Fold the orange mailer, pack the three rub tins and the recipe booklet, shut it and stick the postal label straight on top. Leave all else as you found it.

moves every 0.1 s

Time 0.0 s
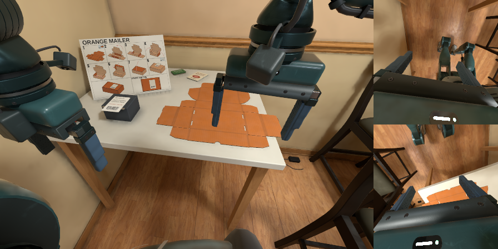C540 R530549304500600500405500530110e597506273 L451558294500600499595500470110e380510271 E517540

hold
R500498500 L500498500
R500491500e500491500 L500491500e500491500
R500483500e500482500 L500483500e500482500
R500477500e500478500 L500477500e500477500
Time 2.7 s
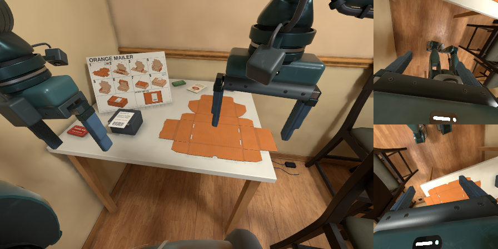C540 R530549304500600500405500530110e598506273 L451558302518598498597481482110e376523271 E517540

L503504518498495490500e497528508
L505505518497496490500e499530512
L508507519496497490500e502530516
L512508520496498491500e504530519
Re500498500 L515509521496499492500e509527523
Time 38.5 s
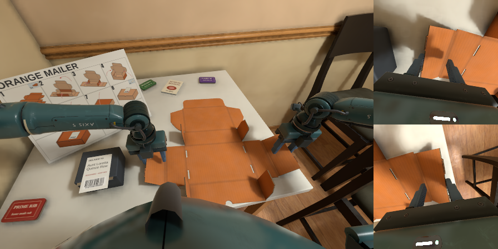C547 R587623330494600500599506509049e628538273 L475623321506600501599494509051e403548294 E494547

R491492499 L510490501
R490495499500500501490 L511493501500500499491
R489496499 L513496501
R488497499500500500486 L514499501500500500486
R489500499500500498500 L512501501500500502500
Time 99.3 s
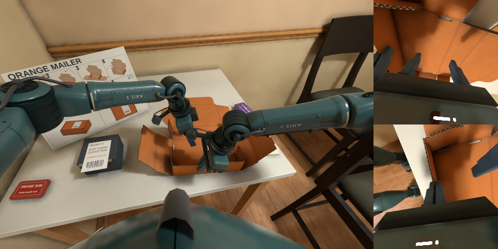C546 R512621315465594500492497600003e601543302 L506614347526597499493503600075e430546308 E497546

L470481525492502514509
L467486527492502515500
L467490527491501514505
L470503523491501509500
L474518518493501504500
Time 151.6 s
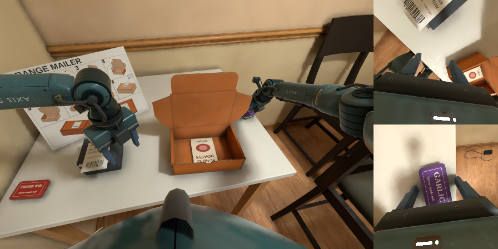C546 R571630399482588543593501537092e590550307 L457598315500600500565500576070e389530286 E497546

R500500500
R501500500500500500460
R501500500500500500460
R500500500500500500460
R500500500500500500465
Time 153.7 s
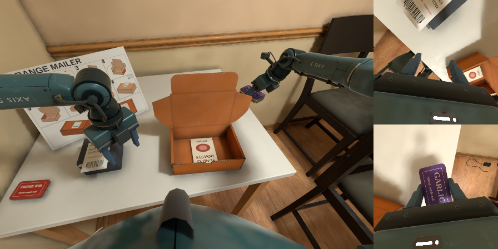C546 R572604398474588539583500556059e598538304 L457598315500600500565500576070e389530286 E497546

hold
hold
R515497479500492500500
R527495457500484500500
R522495444501481501500e549489460
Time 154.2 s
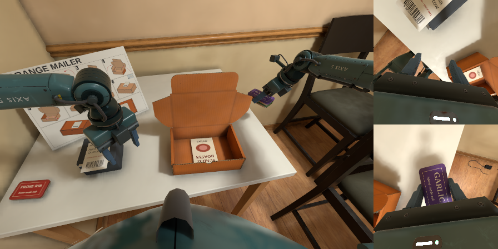C546 R578603389470589536576500565059e607536297 L457598315500600500565500576070e389530286 E497546

R505497440500481501500e542492458
R494499437499482500500e535495460
R492500436499482500500
R492501436500482501500
R489500437500481501500
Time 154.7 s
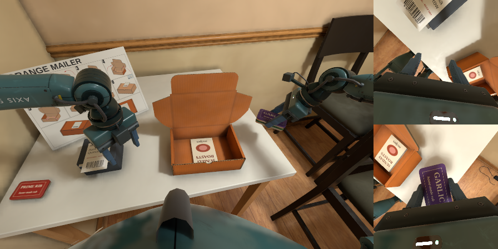C546 R577603352458588523547499588059e626535274 L457598315500600500565500576070e389531286 E497546

R479500445499480500500
R466501455499479500500
R452502473500480500500e492496515
R442502490500481500500
R439502499500482500500
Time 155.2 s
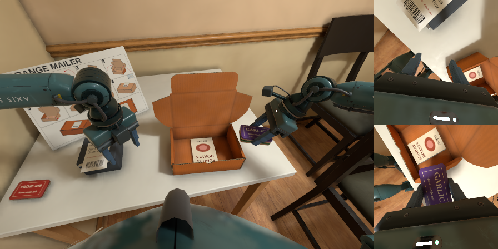C546 R557603337454588508516500599059e626534275 L457598315500600500565500576070e389530286 E497546

R437503500500483500500
R439502501500487500500
R440503502500491500500e462498540
R444511503500494501500e462500535
R452522502500496501500e463508530
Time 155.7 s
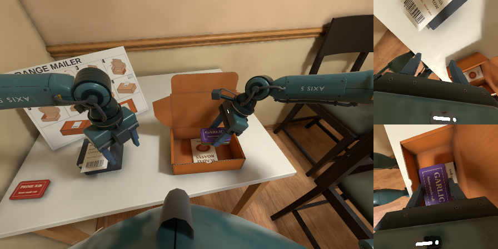C546 R524607337453588496493500600059e607533297 L457598315500600500565500576070e389530286 E497546

R471536501e475518519
R490544501501500500500
R501540501
R502530500
R501515500
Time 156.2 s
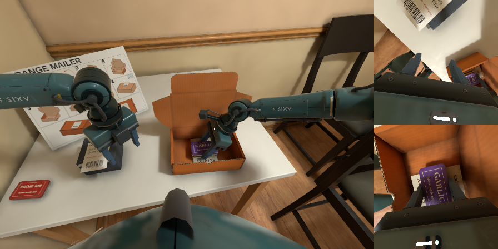C546 R516627337453588496491500600059e598543303 L457598315500600500565500576070e389530286 E497546

R501504500
hold
hold
R501502500500500500516
hold
R500500500
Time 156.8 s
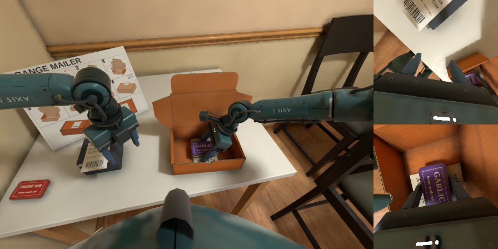C546 R516627337453588496492500600074e598544303 L457598315500600500565500576070e389530286 E497546

hold
hold
hold
R501491500
R504475499
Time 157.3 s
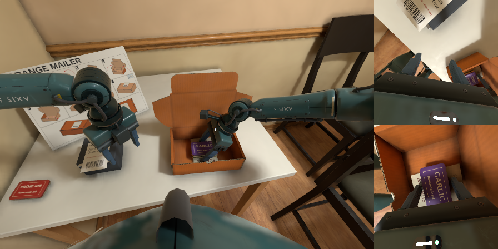C546 R517624337453588496491500600075e599543303 L457598315500600500565500576070e389530286 E497546

R506463498
R507460498
R518466500500500498497e515480489
R537476504500500494500e517482486
R550484507500500491495e519484483
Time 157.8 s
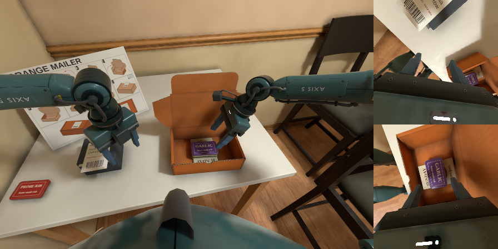C546 R529607338458591497492500600068e607533297 L457598315500600500565500576070e389530286 E497546

R555487507500499489500
R555486508501499487494
R556486508501500485500
R557486508501500484494
R557487508501500484500
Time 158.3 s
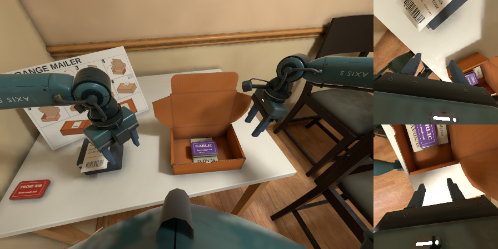C546 R556600342480598498491500600054e616527288 L457598315500600500565500576070e389530286 E497546

R554488507501500484496e507488489
R547489506501500486500
R533492505501500490500
R515497503
hold
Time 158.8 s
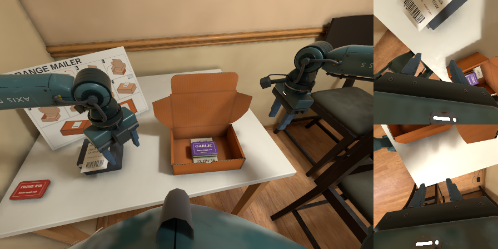C546 R577595344499600500491500600050e619523284 L457598315500600500565500576070e389530286 E497546

R500500500
hold
B499498500
B496493501
B491485502
B487478503
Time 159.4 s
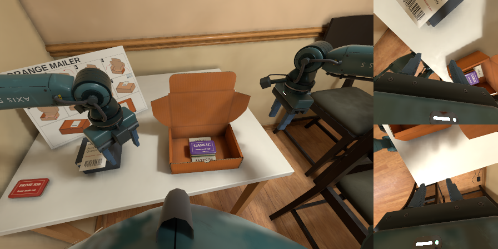C546 R577595344500600500491500600050e619523283 L457598315500600500565500576070e389530286 E497546

B484472504
B482470505
B481468505
B482470504
B484473504
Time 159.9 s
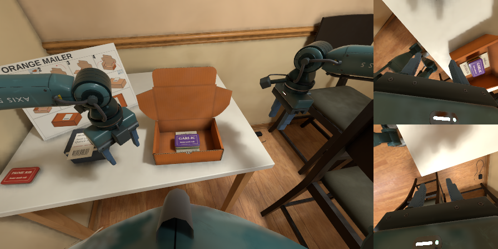C546 R577595344500600500491500600050e618523284 L457598315500600500565500576070e389530286 E497546

B487478503
B491485502
B496492501
hold
hold
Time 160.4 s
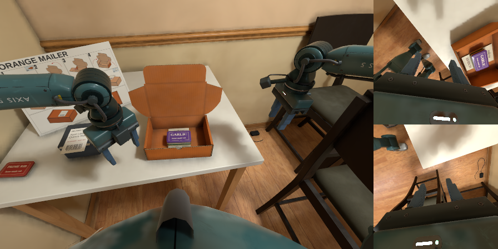C546 R577595344500600500491500600050e618523284 L457598315500600500565500576070e389530286 E497546

hold
hold
hold
hold
L496500500500499500503
L475501501500494500500
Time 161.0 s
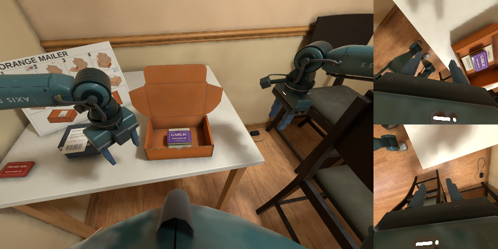C546 R577595344500600500491500600050e619523284 L457598315500600500564500577071e389531285 E497546

L452502502500488500505
L440503502500486500500
L440503501500486500503
L441503502500486500500
L442503502500486500503
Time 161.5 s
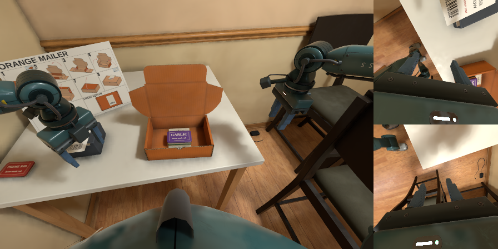C546 R577595344500600500491500600050e619523284 L427599316500600500543500590079e374534264 E497546

L440503502500485501500e486502464
L440503502500485501503
L442502502500486500500
L441503502500486500503
L441503502500486501500
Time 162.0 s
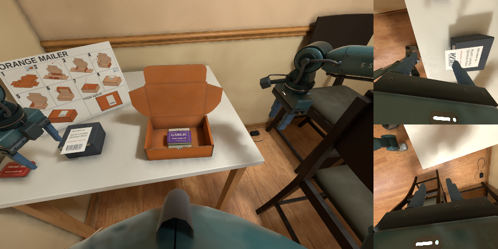C546 R577595344500600500491500600050e619523284 L395601318501600500517500599088e368536247 E497546

L441503502500486501503
L443507502500487500500
L445513503500490500500
L449522504500494501500
L456529505500497501500
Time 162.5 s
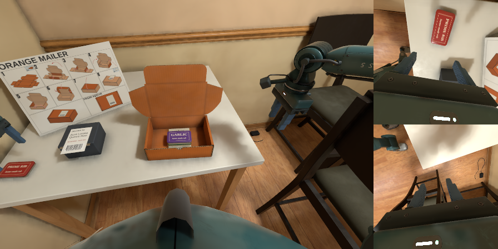C546 R577595344500600500491500600050e619523284 L364607319501600500496500600091e368538245 E497546

L464528504e502502514
L474522503e502501512
L486511503
L496503502
hold
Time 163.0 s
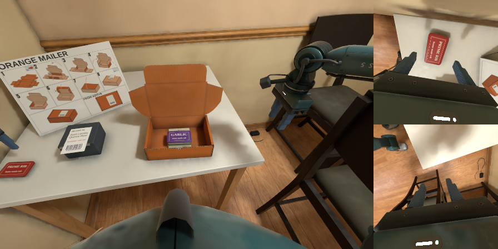C546 R577595344500600500491500600050e619523284 L352616320500600500495500600091e369539250 E497546

hold
hold
hold
L500500499
hold
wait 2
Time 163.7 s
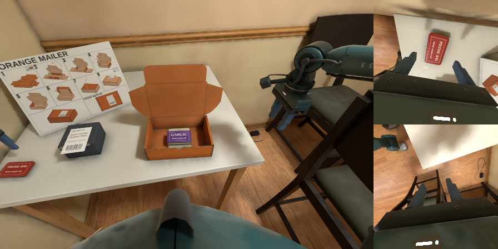C546 R577595344500600500491500600050e619523284 L352616320500600500495500600091e369539250 E497546

L497518499
L495535498
L497536498
L499525500
L500513500
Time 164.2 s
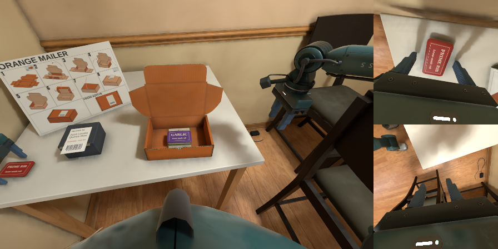C546 R577595344500600500491500600050e619523284 L351630320500600500495500600091e370543254 E497546

hold
hold
L500499500500500500460
L500500500500500500460
L500500500500500500460
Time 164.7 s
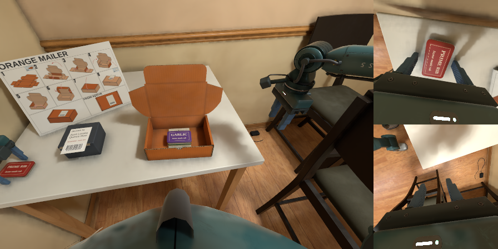C546 R577595344500600500491500600050e619523284 L351631320500600500495500600079e370543255 E497546

L500500500500500500468
hold
hold
hold
hold
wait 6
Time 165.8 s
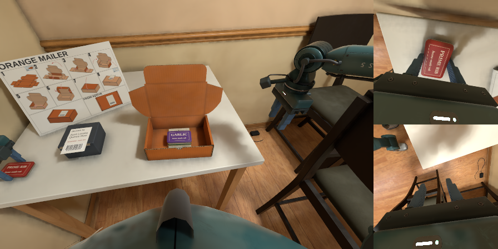C546 R577595344500600500491500600050e619523284 L351631320500600500495500600058e370543255 E497546

L500473500
L501447500
L508440501
L519448504
L537468509
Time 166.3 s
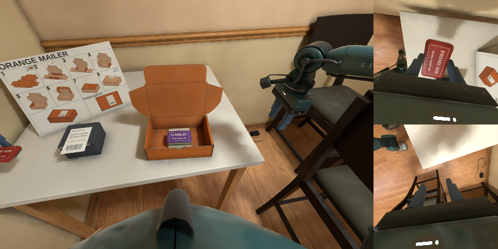C546 R577595344500600500491500600050e619523284 L356606321500600501495499600058e368538248 E497546

L554488512e502494507
L561498515e504495513
L563500515e505497518
L563501515e507497523
L562500515e509496527
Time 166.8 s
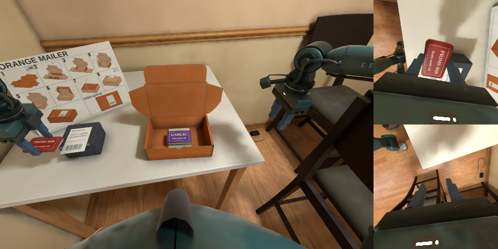C546 R577595344500600500491500600050e619523284 L389605328499600500495500600058e370536255 E497546

L562500514500499499500e511497529
L562501514e514497532
L562500514e518497536
L561500514e521496536
L561500514
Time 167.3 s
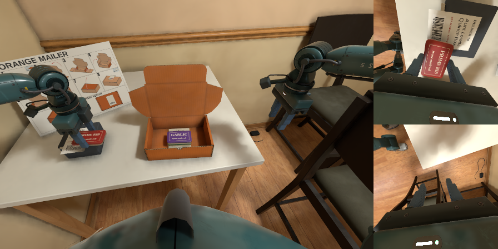C546 R577595344500600500491500600050e619523284 L423605336500600500494500600058e379534274 E497546

L562500515
L562500514
L562500514
L560500514
L561500514e545498532
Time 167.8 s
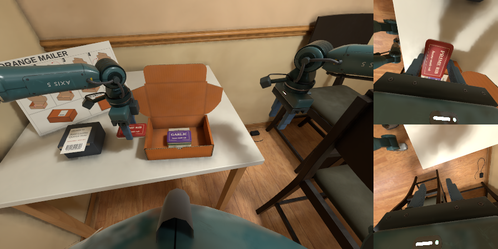C546 R577595344500600500491500600050e619523284 L454605343500600499494501600058e399534294 E497546

L561500514e548499529
L561500514
L560501514
L558506513
L544519510
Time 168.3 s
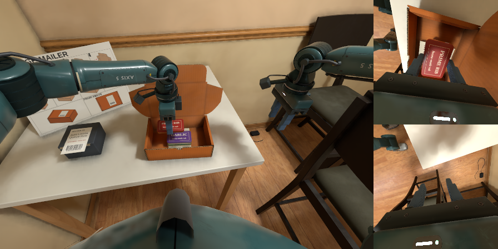C546 R577596344500600500491500600050e618524284 L489608350500600499494500600058e427537307 E497546

L528534506
L512536504
L503529502
L499516501
L498506500500499500500
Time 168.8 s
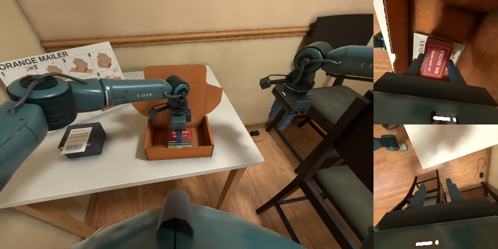C546 R577596344500600500491500600050e619523284 L495622352500600500494500600058e437546308 E497546

hold
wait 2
L500500500
L500500500500500500517
hold
hold
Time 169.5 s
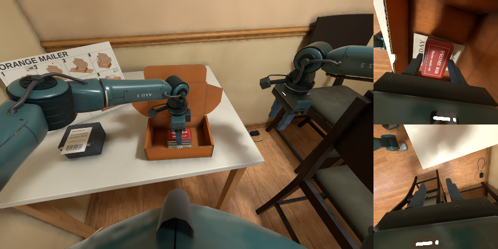C546 R577596344500600500491500600050e619523284 L494622352500600500494500600067e436546308 E497546

hold
hold
hold
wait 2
L499493499
L496481498
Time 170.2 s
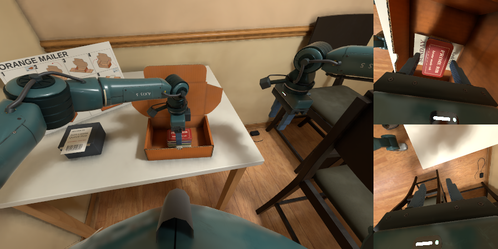C546 R577596344500600500491500600050e619524284 L494620351500600500493500600075e436545308 E497546

L494472497
L494470496
L485473493500500497493
L470479488500500493500
L458484485500500490488
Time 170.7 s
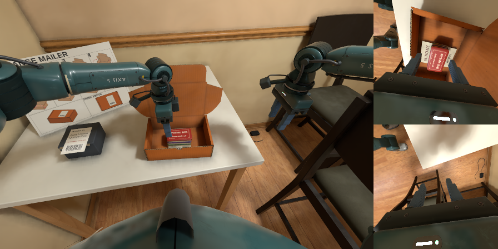C546 R577596344500600500491500600050e618524284 L483606347507600500493500600064e422537306 E497546

L456484484501500488500
Re500501500 L457484484501500488491e442496469
L458484484500500488500e446498464
L460486485500500488494e453503463
L464488487500500489500e462504465
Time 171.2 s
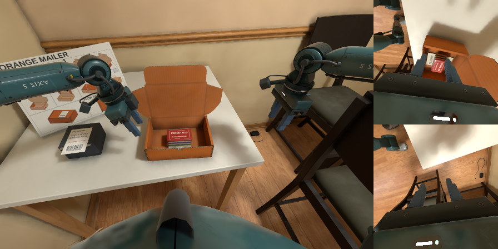C546 R577596344500600500491500600050e619524284 L461598339529596502493500600045e392537289 E497546

L476492491500501492500e476503475
L489495497
hold
hold
hold
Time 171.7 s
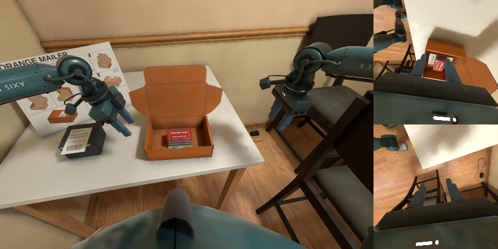C546 R577596344500600500491500600050e619524284 L456596337534594502494500600045e385538282 E497546

B501502500
B503508501
L500501500 B505517502
B507524503
B508528504
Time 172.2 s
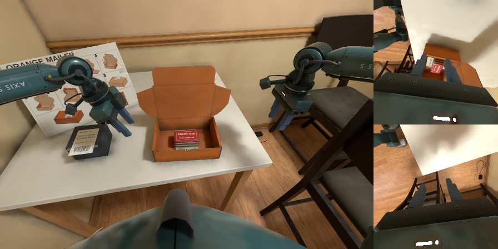C546 R577596344500600500491500600050e620524283 L456596337534594502494500600045e387538282 E497546

B508529504
B508526504
B506520503
B504513502
B501505500
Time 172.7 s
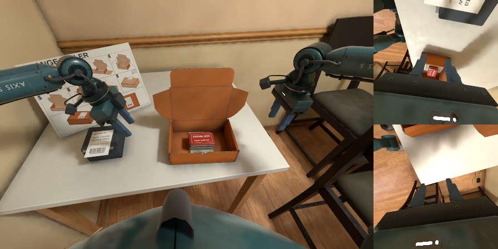C546 R577596344500600500491500600050e619524284 L456596337534594502494500600045e386538282 E497546

hold
hold
hold
L499500500
hold
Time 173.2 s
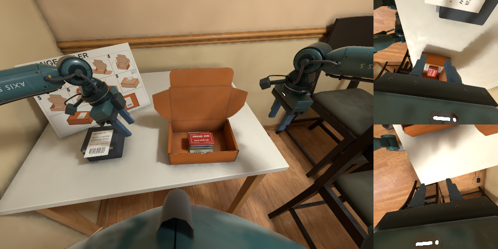C546 R577596344500600500491500600050e619524284 L456596337534594502494500600045e385538282 E497546

hold
hold
R498495509499501511496 L501490518500500490495
R495489519498501522492 L504481536500500480492
R494487524497501526500 L511479544499501478500
R491487526497502526496 L517481545500501481500
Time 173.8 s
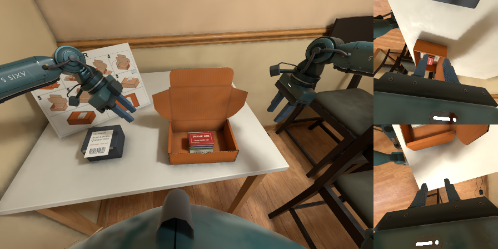C546 R575592351474597497493501600042e619527284 L459590350554584501495503600037e388541286 E497546

R485486530497502526500 L522482546500500483500
R479485533498502526497 L522485542500500485500
R475485536498502525500 L514492526500500491500
R476485535498502523500 L504498509501500497497
R484490522499501515500
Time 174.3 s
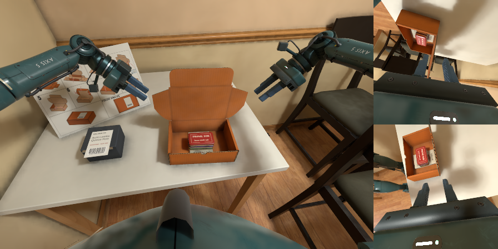C546 R565585367436577494495503600035e607536297 L467583366571571500496504600036e401545296 E497546

L499500499500499500500
hold
R501500500500500500500
hold
hold
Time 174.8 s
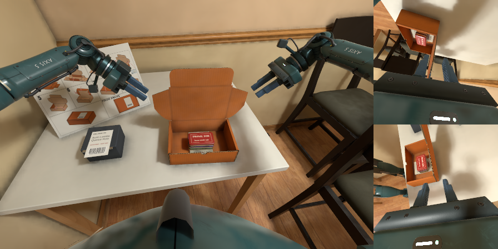C546 R563583371429570494495503600035e605537299 L467583366571570501495504600034e401545296 E497546

hold
R487513499500500500495 L513513501500500500496
R475525498500501500485 L525525501500500500486
R475526498 L526526501
R482519498500500500500 L520519500
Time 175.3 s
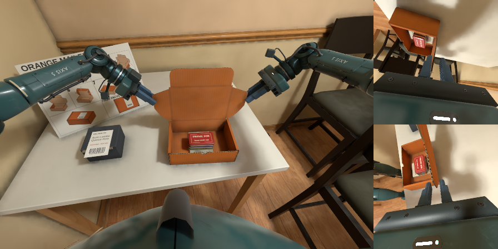C546 R555592370429570494496504600020e605540299 L475591366571570500495504600020e405549298 E497546

R490509499e496500504 L510510500
hold
R500500500 L500500500
R500500500500500500488 L500500499500500500488
L500500500
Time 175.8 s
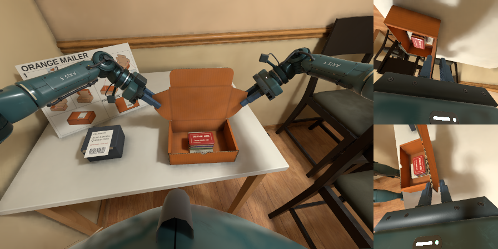C546 R552594370429570494495504600016e604540300 L478594366571570501495504600020e406550298 E497546

R500500500
hold
R500500500500500500493 L500500500500500500493
hold
hold
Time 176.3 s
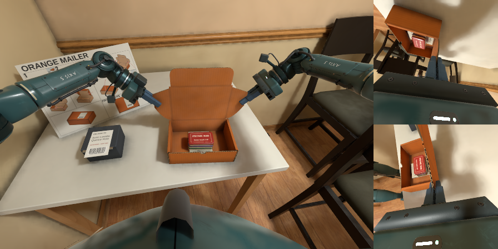C546 R552594370429570494495504600002e604541300 L477594366571570501495504600002e406550298 E497546

hold
R500500498500508499500 L500500498500493501500
R500500495500516499500 L500500495500484501500
R500501492500522499500 L502500493501477501500e473488484
R499501491499526499500 L502500492500474501500
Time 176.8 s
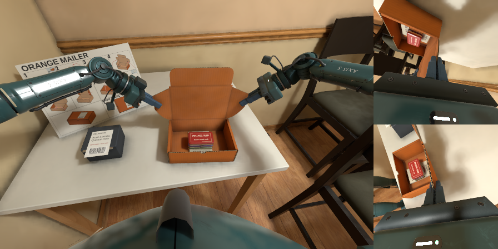C546 R552594368431571513521503598002e613538293 L478594364568571519470503595002e398548294 E497546

R498501492499526499500 L503500492500474501500
R497501492499525498500 L504500493499475501500e491472495
R497501493499525498500 L505500494499476501500
R497502494499523499500 L505500494499478501500
R496502495499522499500e498473497 L505500494499479501500e507480505
